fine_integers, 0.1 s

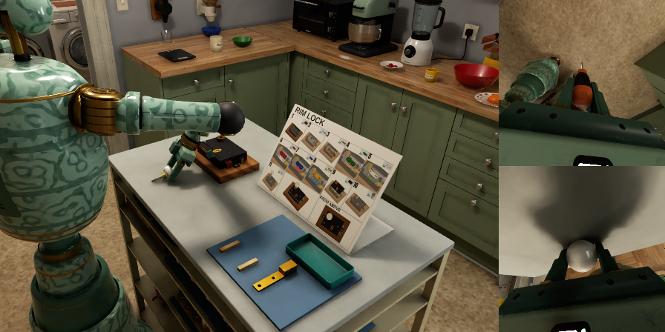R 336 -198 21, -40 41 -82, -71 -70 -1, 50. L 402 515 274, 0 -1 -100, 100 8 0, 28. Base. Camera -669 -955 797, 78 35 -52, 41 -91 0
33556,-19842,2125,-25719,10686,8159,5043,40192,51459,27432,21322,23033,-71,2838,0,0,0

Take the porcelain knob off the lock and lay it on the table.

33594,-19833,2088,-25712,10681,8168,6843,40215,51460,27443,21323,23033,-73,0,0,1,0
